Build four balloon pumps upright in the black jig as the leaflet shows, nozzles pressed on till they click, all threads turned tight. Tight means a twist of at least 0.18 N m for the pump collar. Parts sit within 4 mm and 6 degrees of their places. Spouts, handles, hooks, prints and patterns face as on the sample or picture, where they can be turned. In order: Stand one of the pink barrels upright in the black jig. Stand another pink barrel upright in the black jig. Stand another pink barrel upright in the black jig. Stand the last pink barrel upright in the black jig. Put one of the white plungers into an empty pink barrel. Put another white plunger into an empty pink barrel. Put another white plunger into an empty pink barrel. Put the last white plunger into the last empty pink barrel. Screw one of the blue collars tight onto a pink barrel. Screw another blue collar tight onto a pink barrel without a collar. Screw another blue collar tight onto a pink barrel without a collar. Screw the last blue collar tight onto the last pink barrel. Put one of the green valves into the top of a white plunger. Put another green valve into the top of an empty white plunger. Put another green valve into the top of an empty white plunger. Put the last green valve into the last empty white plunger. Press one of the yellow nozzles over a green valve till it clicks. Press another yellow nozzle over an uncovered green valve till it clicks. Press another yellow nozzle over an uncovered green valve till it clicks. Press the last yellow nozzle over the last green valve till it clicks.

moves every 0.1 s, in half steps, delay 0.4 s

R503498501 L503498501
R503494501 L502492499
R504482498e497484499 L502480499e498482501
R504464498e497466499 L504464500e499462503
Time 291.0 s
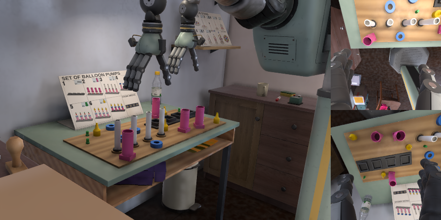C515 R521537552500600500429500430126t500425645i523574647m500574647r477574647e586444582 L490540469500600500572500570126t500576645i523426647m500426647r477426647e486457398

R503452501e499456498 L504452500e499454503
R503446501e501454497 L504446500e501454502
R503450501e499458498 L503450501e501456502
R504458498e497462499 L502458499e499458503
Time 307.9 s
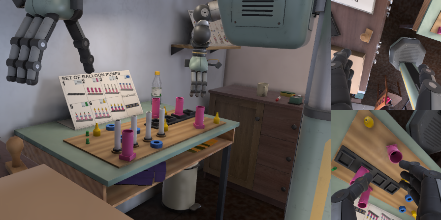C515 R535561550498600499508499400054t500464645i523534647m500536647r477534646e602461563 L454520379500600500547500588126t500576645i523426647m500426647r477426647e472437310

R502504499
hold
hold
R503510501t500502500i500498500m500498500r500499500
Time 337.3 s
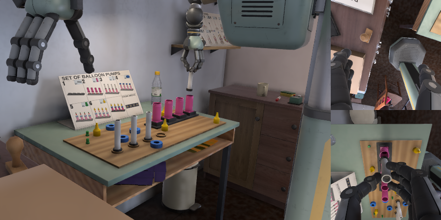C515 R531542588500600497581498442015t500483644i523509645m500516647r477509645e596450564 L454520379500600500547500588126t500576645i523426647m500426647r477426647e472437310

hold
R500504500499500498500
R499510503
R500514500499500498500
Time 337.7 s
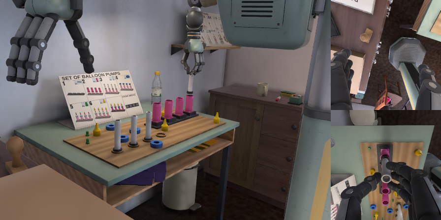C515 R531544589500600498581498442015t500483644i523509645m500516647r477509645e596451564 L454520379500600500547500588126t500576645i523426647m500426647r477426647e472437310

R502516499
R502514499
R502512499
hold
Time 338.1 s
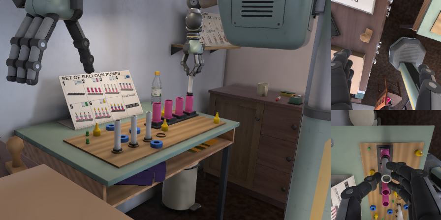C515 R531546589501600497581497442015t500483644i523509645m500516647r477509645e594451564 L454520379500600500547500588126t500576645i523426647m500426647r477426647e472437310

hold
hold
R500508496
R502520495
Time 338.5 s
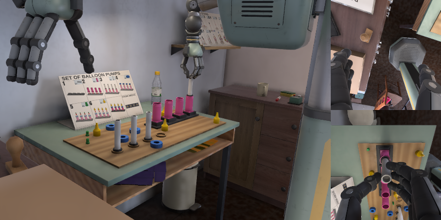C515 R531549589502600497581497442015t500483644i523509645m500516647r477509645e593452564 L454520379500600500547500588126t500576645i523426647m500426647r477426647e472437310

R503534496e490516503
R501544497e488524504
R502550499e486524503
R502552499e486522503
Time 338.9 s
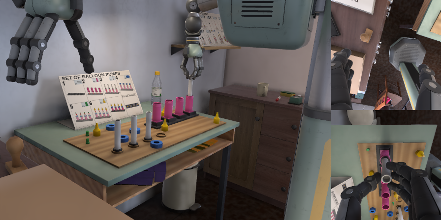C515 R530550589502600497581497442015t500483644i523509645m500516647r477509645e593452565 L454520379500600500547500588126t500576645i523426647m500426647r477426647e472437310

R502540499
R503530496
R504520498
R504514498t500504499i500499500m500493498r500499500e496512500
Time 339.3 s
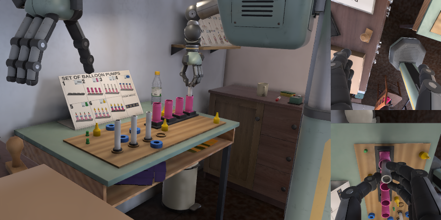C515 R530559589502600497581497442015t500484644i523509645m500516647r477509645e591456565 L454520379500600500547500588126t500576645i523426647m500426647r477426647e472437310

R502508499t500501499i500499500m500497499r500499500e498512501
Rt500499500i500501500m500501500r500501500
hold
Rt500499500i500502500m500501500r500502500
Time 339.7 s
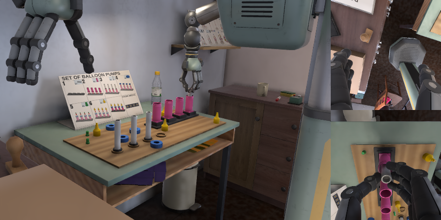C515 R530565589502600497581497442015t500483644i523509645m500516647r477509645e589458565 L454520379500600500547500588126t500576645i523426647m500426647r477426647e472437310

Rt500499500i500502500m500501500r500502500
Rt500496500i500504500m500503500r500504500
Rt500492500i500510501m500507500r500510501
Rt500490500i500513501m500508500r500513501
Rt500493500i500511501r500512501
Ri500507501m500503500
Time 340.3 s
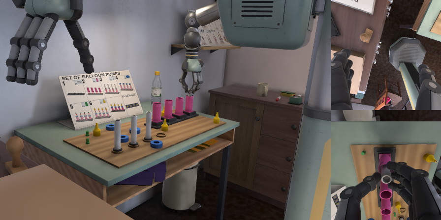C515 R530566589502600497581497442018t500482644i523511645m500518647r477510645e589460565 L454520379500600500547500588126t500576645i523426647m500426647r477426647e472437310

hold
hold
R501494497i500501500
R499480494
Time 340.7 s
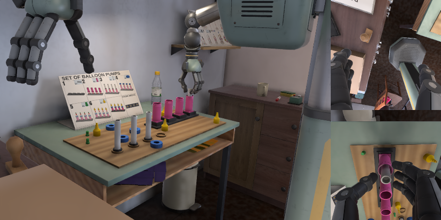C515 R530566589502600497581497442034t500474644i523522646m500525647r477522646e589460565 L454520379500600500547500588126t500576645i523426647m500426647r477426647e472437310

R496466487
R487454469
R474448448
R467456429
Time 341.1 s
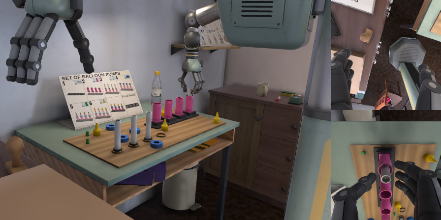C515 R530565588502600497581497442036t500472644i523525647m500526647r477525646e590460565 L454520379500600500547500588126t500576645i523426647m500426647r477426647e472437310

R462466418
R459476413
R459484413500502500500e462484503
R458490411
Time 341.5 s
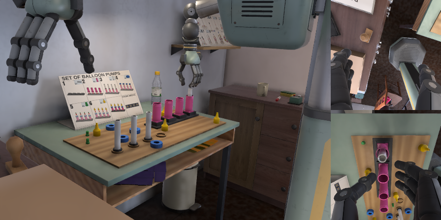C515 R526556580501600497581497442036t500472644i523525647m500526647r477525646e592458565 L454520379500600500547500588126t500576645i523426647m500426647r477426647e472437310

R458492411501500502500
R460496410
R459496413500502500500
R459500413e425492493
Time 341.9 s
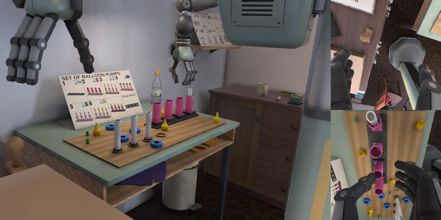C515 R517551561501600498581498441036t500472644i523525647m500526647r477525646e586455565 L454520379500600500547500588126t500576645i523426647m500426647r477426647e472437310

R459502413e427492492
R459502413501500502500e421498485
R458504411e417502481
R459508413e414504476
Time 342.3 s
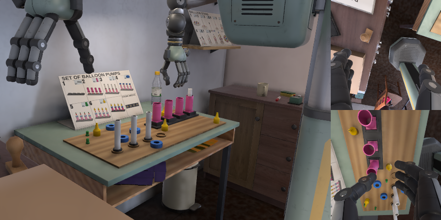C515 R508551542501600499580498440036t500472644i523525647m500526647r477525646e574454565 L454520379500600500547500588126t500576645i523426647m500426647r477426647e472436310

R461514412500502500500e411506468
R461520417501502502500
R464526422
R470532435
